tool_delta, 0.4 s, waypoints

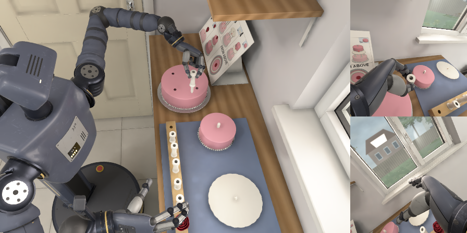R -14 643 212, 63 21 75, 78 -21 -59, 96, tips 15 -12 123, 21 106 124, 4 106 125, -13 107 122, -28 104 102. L 87 762 740, 5 70 -71, -100 0 -7, 12, tips 15 -32 124, 24 -59 126, 7 -59 125, -10 -42 56, -22 -42 51. Base. Camera 980, 1 82 57, 100 -2 0

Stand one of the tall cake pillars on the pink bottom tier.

R500500500 L465471477519499481488t501485495i498508497m499507497r500500500l500500500 B500500500
